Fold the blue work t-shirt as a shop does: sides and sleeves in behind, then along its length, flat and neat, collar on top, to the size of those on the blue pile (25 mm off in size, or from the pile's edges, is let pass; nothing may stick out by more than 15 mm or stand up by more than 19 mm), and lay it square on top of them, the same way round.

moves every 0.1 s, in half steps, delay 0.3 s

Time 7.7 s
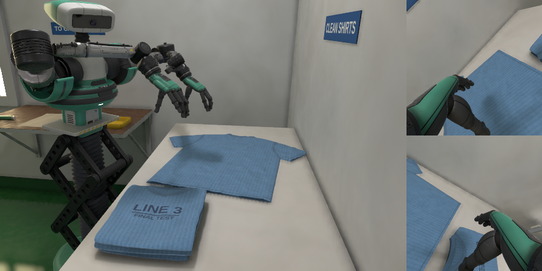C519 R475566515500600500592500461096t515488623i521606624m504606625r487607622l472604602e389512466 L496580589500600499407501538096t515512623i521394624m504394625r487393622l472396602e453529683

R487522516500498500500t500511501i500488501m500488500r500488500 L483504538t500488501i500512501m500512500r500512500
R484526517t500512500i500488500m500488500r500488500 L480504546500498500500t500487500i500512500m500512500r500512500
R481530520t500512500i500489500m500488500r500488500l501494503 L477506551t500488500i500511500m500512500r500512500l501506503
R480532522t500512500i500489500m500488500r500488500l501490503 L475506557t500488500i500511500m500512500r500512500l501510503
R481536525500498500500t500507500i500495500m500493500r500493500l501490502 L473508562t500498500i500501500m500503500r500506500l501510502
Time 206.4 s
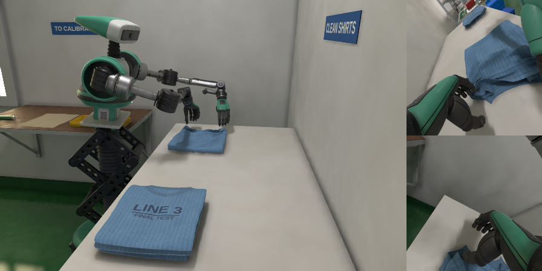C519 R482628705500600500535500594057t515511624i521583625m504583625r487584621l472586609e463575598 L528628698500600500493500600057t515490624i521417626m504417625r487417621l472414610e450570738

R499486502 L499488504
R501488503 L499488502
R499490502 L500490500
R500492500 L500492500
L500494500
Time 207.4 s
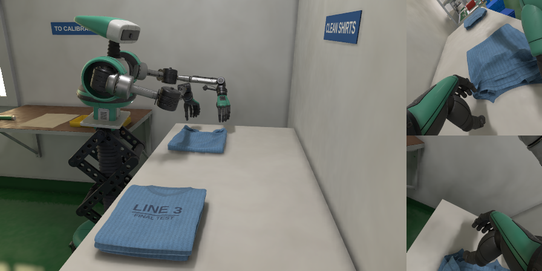C519 R482624706500600500535500594057t515511624i521583625m504583625r487584621l472586609e464573599 L529624699500600500493500600057t515490624i521417626m504417625r487417621l472414610e450568739

R498492484t500505500i500495500m500495500r500495500l500495500 L497492514500486500500t500494500i500505500m500505500r500505500l500503499
R499492482t500503500i500498500m500499500r500497500l500498500 L495490513499486502500t500496500m500501500r500503500l500504499e487488521
R499492480t501513498i500493499m500497499 L494490515500484500500t501487498i500506499m500503499l500504500
R500492478t500501500i500499500m500499500 L495488517500482500500t500499500i500502500m500501500
R499492476t500509499i500494500m500496500 L493490519500480500500i500499500
R501492475t499495501i500502501m500500501 L493488519500478500500i500498500
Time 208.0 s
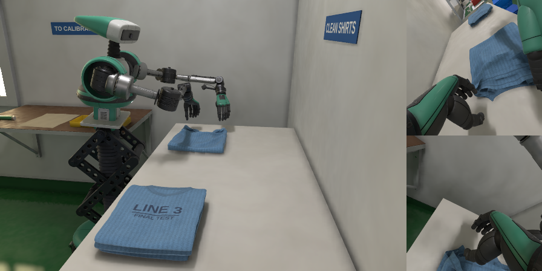C519 R482622703499600500535500594046t515517624i521577625m504578625r487578621l472579609e464573595 L528622702500600500484500599044t515482624i521423626m504422625r487423621l472420609e446566744

R500490474i500502500 L490486520500478500500
R500490472497498501500e503488475 L487486521500476500500
R502490468e504486474 L486486520500474500500t500501500
R502490468 L485486522502474501500
R504490467 L482486523501472503500
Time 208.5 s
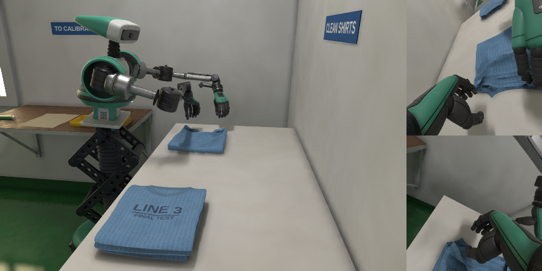C519 R482620696499600500535500594041t515519625i521575626m504576626r487577621l472579609e465572588 L526619707500600500465500594043t515482624i521424625m504423625r487423621l472422609e439565752

R505488465 L481484520499472502500
R505488465498498499500 L477486521500470500500
R506488464 L475486520502470501500
R509488462499498502500 L471488519502468501500
R511488461499498502500 L470486516501468503500
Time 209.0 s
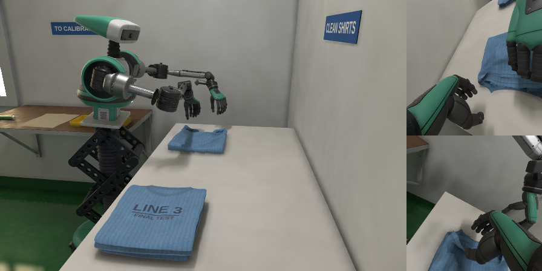C519 R483618688499600499534501594043t515518625i521576625m504576626r487577621l472579609e465570580 L522615713499600500443499582043t515482624i521424625m504423625r487423621l472422609e430562760

R513490462 L467488513501466503500
R513490462498496499500 L466490510501466503500
R514490460 L463492507501464503500
R516490459499496502500 L462492504501464503500
R518490460 L460492499503464503500
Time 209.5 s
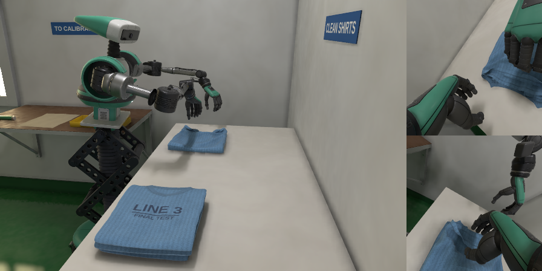C519 R486615678499600498532502595043t515518625i521576625m504576626r487577621l472579609e464569572 L514612717498600502421497561043t515482624i521424625m504423625r487423621l472422609e419558766

R522492461497496501500e494488472 L460494497502464505500
R524492462e494486476 L460496493502464505500
R526492463500496500500 L461498491500464504500
R527494464500496500500 L460500486500464504500
R530496467497496501500 L462502483500462506500
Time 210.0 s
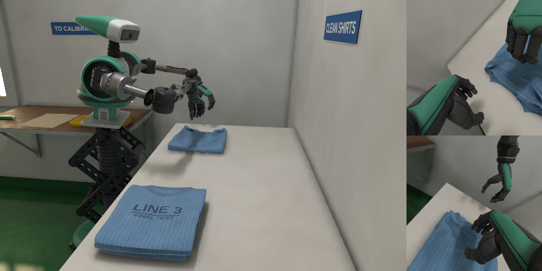C519 R491612668499600497529503596043t515518625i521576625m504576626r487577621l472579609e462566564 L503611718495600502406494533043t515482624i521424625m504423625r487423621l472422609e410555769

R533496470497496501500 L465502480500462506500
R535496473500496500500 L468504478500464504500
R538498476500494500500 L468504477500464504500
R540500480 L469504475500464506500
R540502486498494499500 L473504472500464506500
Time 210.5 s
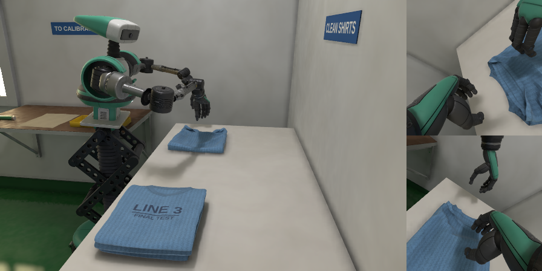C519 R499611659498600496525504597043t515518625i521576625m504576626r487577621l472579609e461566560 L494611713491600499400491500043t515482624i521424625m504423625r487423621l472422609e409555769

R540504490498494499500 L475504471500466506500e535504488
R540504497500494500500 L476506473500466506500
R540506501500496500500 L478506474500466506500
R538506509500496500500 L479506472498468506500
R534508512498494499500 L481506471498470506500
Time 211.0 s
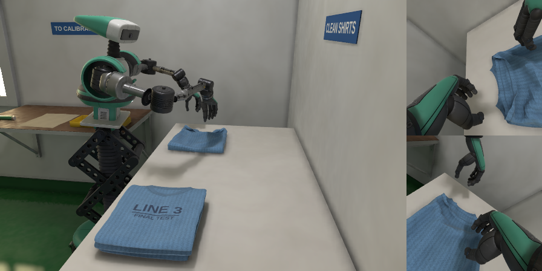C519 R509611655499600495520505598043t515518625i521576625m504576626r487577621l472579609e462566564 L486612706487599495406486468043t515482624i521424625m504423625r487423621l472422609e416557767

R532508517498494499500 L483506472498470506500
R529508518498494499500 L485506473498470506500
R527508519500496500500 L485506473498472506500
R524508520500496500500 L487506473498472506500
R521508523500494500500 L489506474497474503500
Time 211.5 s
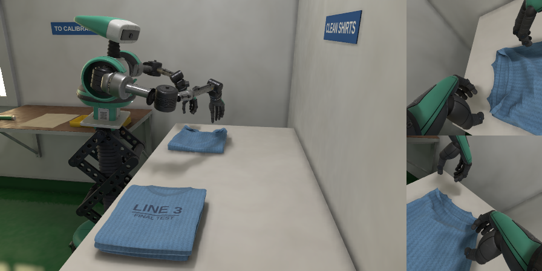C519 R519613658499600494516506599043t515518625i521576625m504576626r487577621l472579609e465567574 L481614699485598489420482443043t515482624i521424625m504423625r487423621l472422609e425560763

R519508523 L490506477497476503500
R517506522498496499500 L489506478497478503500e525504482
R515506521498496499500 L491504479497478503500
R511506522500496500500 L491504479497480503500
R510506519501496498500 L493504480497480503500
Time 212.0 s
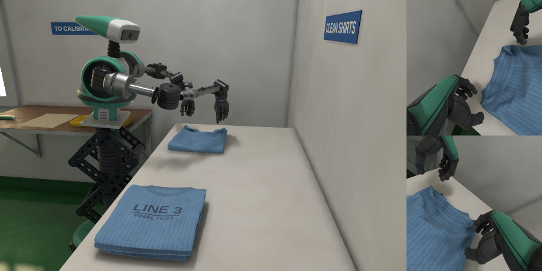C519 R525616664498600494511506599043t515518625i521576625m504576626r487577621l472579609e466567585 L478616692485597483436477426043t515482624i521424625m504423625r487423621l472422609e432563758

R510504519501496498500 L494504483497482503500
R510504517500496500500 L495502485497484503500
R507504516500496500500 L495502485497486501500
R506504513 L496502488499488502500
R503502508 L497502492
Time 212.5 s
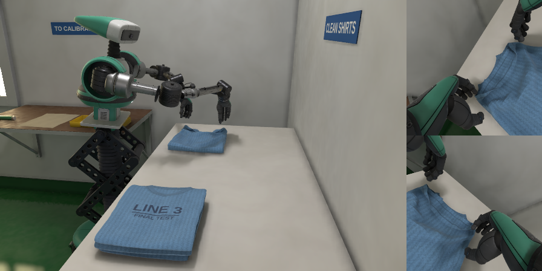C519 R528617669499600494507507600043t515518625i521576625m504576626r487577621l472579609e466566595 L477617686487596477451474417043t515482624i521424625m504423625r487423621l472422609e437565754

hold
hold
hold
hold
R501498496 L501498498 B500500501
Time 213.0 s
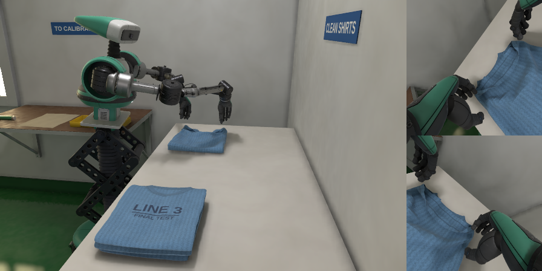C519 R529618671499600493506507600043t515518625i521576625m504576626r487577621l472579609e466566598 L476617684487596476457473414043t515482624i521424625m504423625r487423621l472422609e438566752

R502498494 L503498497 B500500503
R501498492500502500500 L504500495498502499500 B500499505
R502500490 L505500493 B499499506
R504500484500504500500 L504500491500502500500 B499499507
R505500483e501494486 L506498490500504500500 B499499509
R505500483500504500500 L506498490500504500500 B499498511
R506498479500504500500 L509500488500506500500 B499498512
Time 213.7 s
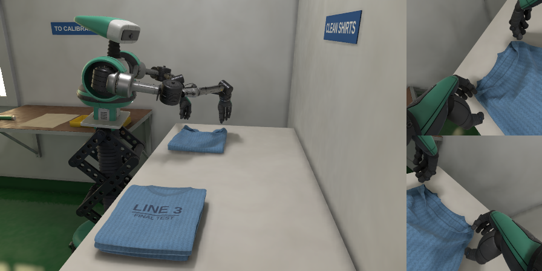C519 R529618671499600493506507600043t515518625i521576625m504576626r487577621l472579609e467566597 L476618684488596475457472414043t515482624i521424625m504423625r487423621l472422609e437567752

R506500474500506500500 L508500486500506500500 B499498513
R509498473500506500500 L511500483500506500500 B499498514
R509500473500506500500 L511500483500506500500 B499498516
R507500471500506500500 L511500483500506500500 B498498517
R509500467500508500500 L514498482500506500500 B498498518
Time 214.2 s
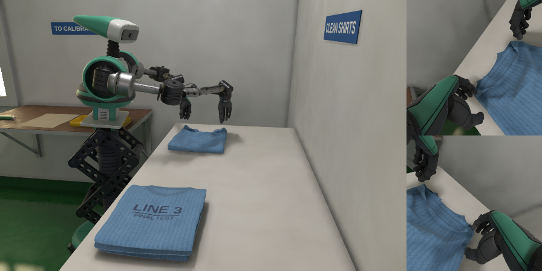C519 R529618671499600493506507600043t515518625i521576625m504576626r487577621l472579609e469566594 L476617684487596475457472414043t515482624i521424625m504423625r487423621l472422609e435567751

R510498465500508500500 L513498479500508500500 B498497519
R510498463500508500500 L513498477501508498500 B499497520
R511500461500508500500 L515500478501508498500 B498497521
R511500461498508499500 L517500479500508500500 B498497522
R509500461498510499500 L516500476500510500500 B498497523
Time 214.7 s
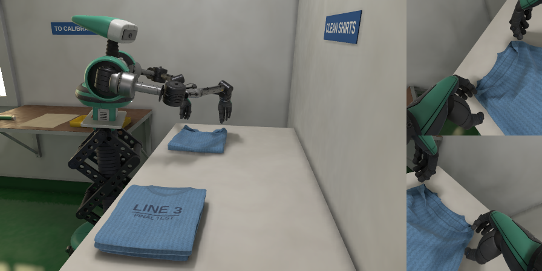C519 R529618671499600494506506600043t515518625i521576625m504576626r487577621l472579609e472566591 L476617684487596475457472414043t515482624i521424625m504423625r487423621l472422609e431567749

R510498459500510500500 L515498474500510500500 B498497523
R513500456499510502500e500496463 L517500474500510500500 B498497524
R513500456499510502500e500494463 L517500474498510499500 B498497525
R513498456500510500500 L517500474498510499500 B498496525
R512498455500510500500 L519498473500510500500 B498496525
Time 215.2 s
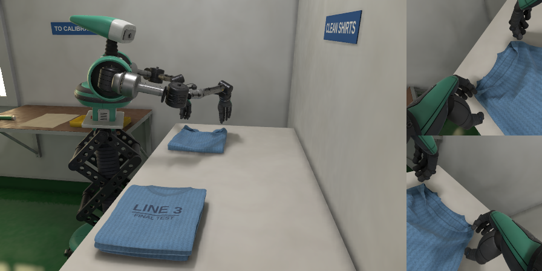C519 R529618671500600493506507600043t515518625i521576625m504576626r487577621l472579609e475567588 L476617684487596476457472414043t515482624i521424625m504423625r487423621l472422609e426568746

R512498455500510500500 L517498473500510500500 B498496525
R512500453500510500500 L517498473501510498500e520492482 B498497526
R513500456500510500500 L517500473501510498500 B497497526
R512500455500510500500 L519500475500510500500 B498497526
R512500455500510500500 L517500473498510499500 B498496525
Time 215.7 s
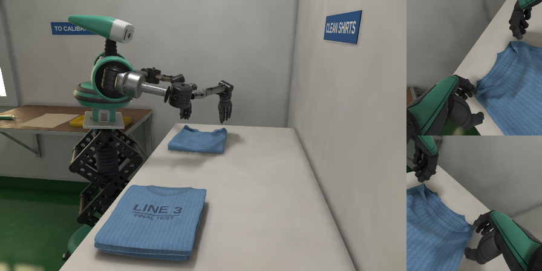C519 R529618671499600493506507600043t515518625i521576625m504576626r487577621l472579609e479567584 L476617684487596475457472414043t515482624i521424625m504423625r487423621l472422609e421568743

R514498454500510500500 L517498473498510499500 B498496525
R514500454500510500500 L519500473500510500500 B497496525
R512498455500510500500e499492465 L517498474500510500500 B498497525
R510498459500510500500 L516498476501510498500 B498497524
R512498460500508500500 L516498476501510498500 B498497524
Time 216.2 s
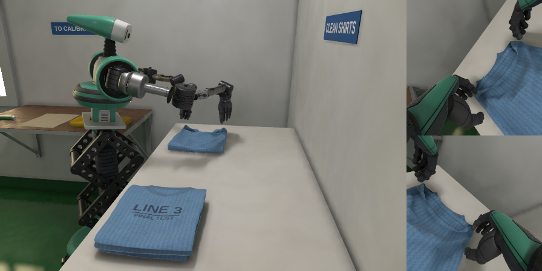C519 R529618671499600493506507600043t515518625i521576625m504576626r487577621l472579609e483567581 L476618684487596475457472414043t515482624i521424625m504423625r487423621l472422609e416567739

R512502460497508501500 L516500476500508500500 B498497523
R512500460500508500500 L516500476500508500500 B498497522
R511498461500508500500 L516500476500508500500 B498497521
R510498463500508500500 L513500477500508500500 B498497521
R509498467500508500500 L513500479500508500500 B498497520
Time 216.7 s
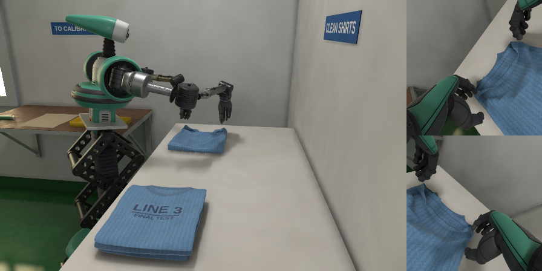C519 R529618671499600493506507600043t515518625i521576625m504576626r487577621l472579609e486566579 L476617684487596475457472414043t515482624i521424625m504423625r487423621l472422609e412567735

R508500469500508500500 L512500481500508500500 B499497518
R508500469500508500500 L511500483500506500500 B499498517
R509500471500506500500 L513500484500506500500 B499498516
R508500475500506500500 L510500485498506499500e510492491 B498498515
R505498476 L508498486499506497500 B499498513
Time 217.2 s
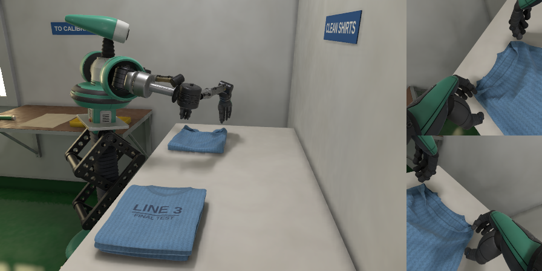C519 R529618671499600493506507600043t515518625i521576625m504576626r487577621l472579609e489566577 L476617684487596476457472414043t515482624i521424625m504423625r487423621l472422609e408567732

R504498478500504500500 L507498488501504498500 B499498512
R506500481497504501500 L509498488500504500500 B499499511
R507500483497504501500 L508500490500504500500 B499499510
R503500486500504500500 L505498493 B499499508
R502498490 L502498494500502500500 B499499506
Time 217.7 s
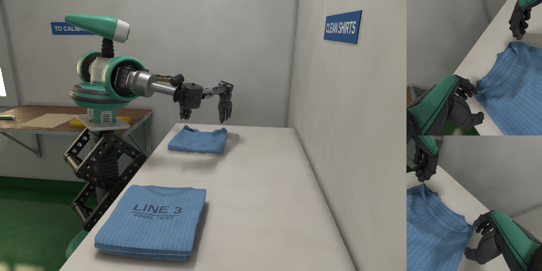C519 R529618671500600494505506600043t515518625i521576625m504576626r487577621l472579609e491565577 L476618684488596475457472414043t515482624i521424625m504423625r487423621l472422609e406566730

R502500490500502500500 L503498493500502500500 B500499505
hold
R501500498 B500500502
hold
hold
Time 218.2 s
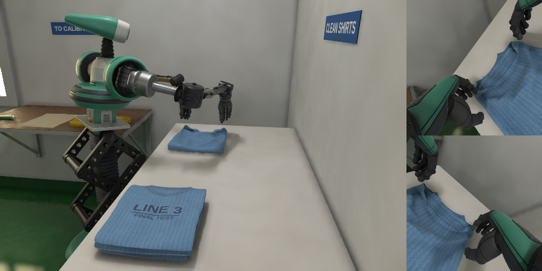C519 R529618671499600493506507600043t515518625i521576625m504576626r487577621l472579609e492565577 L476617684488596475457472414043t515482624i521424625m504423625r487423621l472422609e405566729

hold
hold
hold
R502500501 L508500497504506495500
R501498503 L517500494507510492500
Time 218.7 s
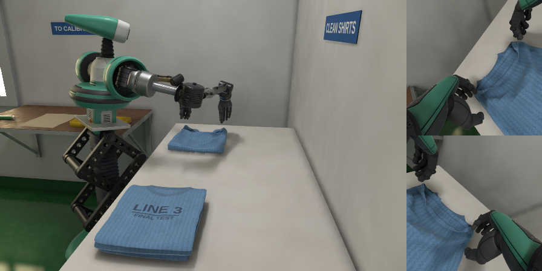C519 R529618671499600493505507600043t515518625i521576625m504576626r487577621l472579609e492565577 L476617684488596475458472414043t515482624i521424625m504423625r487423621l472422609e405566729

R501498503498498499500 L523502492511514489500
R504498501 L523504492513516488500
R506498502498498499500 L526504489514518486500
R505496504 L528506490514520486500
R505496504497498501500 L528508490515520484500
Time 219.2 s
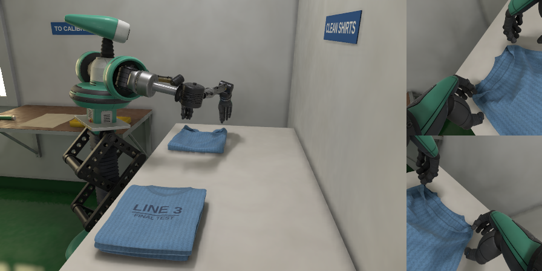C519 R529618672499600492505508600043t515518625i521576625m504576626r487577621l472579609e492565578 L480618684491598482450480416043t515482624i521424625m504423625r487423621l472422609e407565727

R505498504 L526510489517522483500
R506498507498496499500 L527512487517522483500
R507496505498496499500 L527514487517522483500
R507496505 L524518488517522483500e507496492
R509498506498498499500 L522520489518522481500e504496495
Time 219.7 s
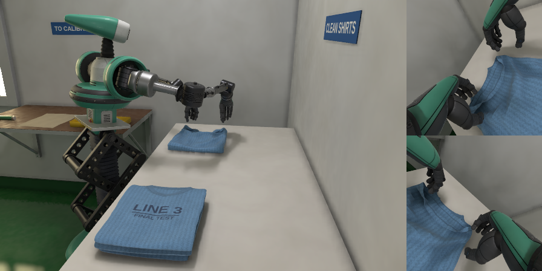C519 R531617673499600490503510599043t515518625i521576625m504576626r487577621l472579609e492565581 L487620682502600497433499425043t515482624i521424625m504423625r487423621l472422609e409564724

R508498507496496500500 L517522490516522483500
R507496505 L515522489516522483500
R506498507498498499500 L512524492512518486500
R507496505498498499500 L510524496509512488500
R509496506498496499500 L509524499506506496500
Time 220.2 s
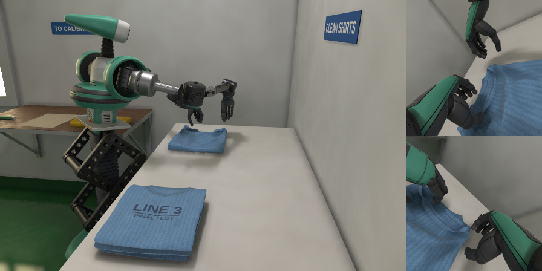C519 R533616674500599488500512599043t515518625i521576625m504576626r487577621l472579609e493564585 L494625679518598511421521442044t515482624i521424625m504423625r487423621l472422609e411565722

R509496506498496499500 L507522499
R506498507497496501500 L504522501500500500500
R505498504496498500500 L504518501
R505498504496498499500 L507512503
R507496505498498499500 L509506504
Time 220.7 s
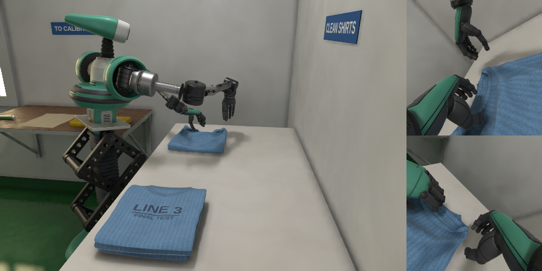C519 R535616676500599486497514599043t515518625i521576625m504576626r487577621l472579609e493564589 L497631679524596516419529450044t515482624i521424625m504423625r487423621l472422609e411568721

R507498505 L510504506e503496497
R505498504498498499500 L512502509e503494499
R503498503498498499500 L512502509e503496499
R503496503498498499500 L513502510
R503498503 L515500510
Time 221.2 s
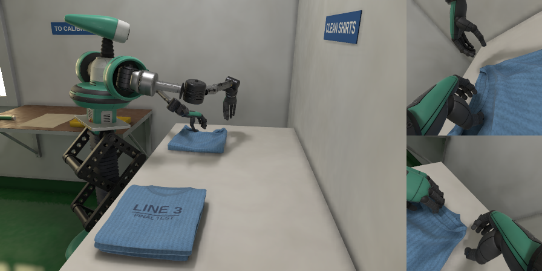C519 R537616677500599484495516599043t515518625i521576625m504576626r487577621l472579609e493564592 L499634680525596516419529450044t515482624i521424625m504423625r487423621l472422609e412568720

R504498501500498500500 L515498510
L514500512
L514500512
L516500513
L516498513
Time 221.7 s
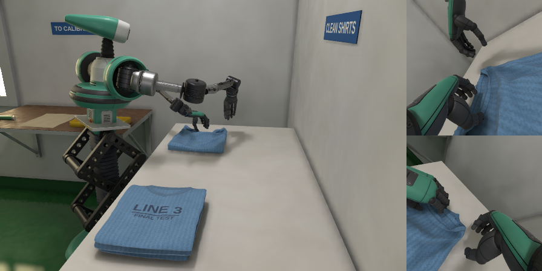C519 R538615677501599483494517598043t515518625i521576625m504576626r487577621l472579609e493563594 L503634683525596516419529450044t515482624i521424625m504423625r487423621l472422609e412568719

L516498513
L518498514
L517498516
L517498516
L517496517e503492499
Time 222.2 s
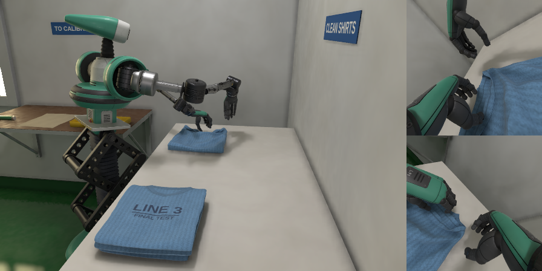C519 R538615677501599483494517598043t515518625i521576625m504576626r487577621l472579609e493563594 L507634686524596515419529450044t515482624i521424625m504423625r487423621l472422609e412569718

L516496515e503492499
L515494517e503494499
L515494517e501496498
L515492517
L514490514
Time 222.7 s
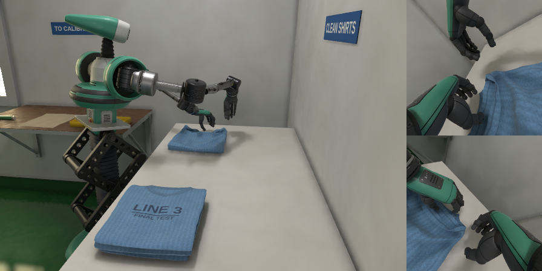C519 R538615677501599483494517598043t515518625i521576625m504576626r487577621l472579609e493563594 L512634690524596515419529450044t515482624i521424625m504423625r487423621l472422609e413567718

L512490513
L510486513
L506484513
L503482510
L501482507
